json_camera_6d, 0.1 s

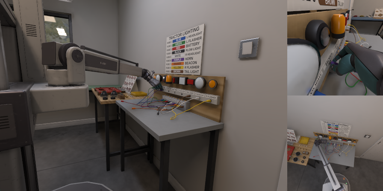R 168 -59 1342, 56 73 39, 42 15 -90, 0, tips 14 39 122, 16 61 122, 7 32 70, -8 29 64, -17 32 56. Base. Camera 1074, 2 -99 -17
{"arm": {"position": [0.168, -0.059, 1.342], "rotation": [0.713, -0.665, 0.222, 0.419, 0.151, -0.895], "gripper": 0.000, "thumb": [0.014, 0.039, 0.122], "index": [0.016, 0.061, 0.122], "middle": [0.007, 0.032, 0.070], "ring": [-0.008, 0.029, 0.064], "little": [-0.017, 0.032, 0.056]}, "base": [0.000, 0.000, 0.000]}

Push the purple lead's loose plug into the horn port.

{"arm": {"position": [0.172, -0.059, 1.347], "rotation": [0.712, -0.666, 0.224, 0.424, 0.153, -0.893], "gripper": 0.000, "thumb": [0.020, 0.057, 0.115], "index": [0.019, 0.043, 0.117], "middle": [0.007, 0.032, 0.071], "ring": [-0.009, 0.029, 0.063], "little": [-0.017, 0.032, 0.057]}, "base": [0.000, 0.000, 0.000]}
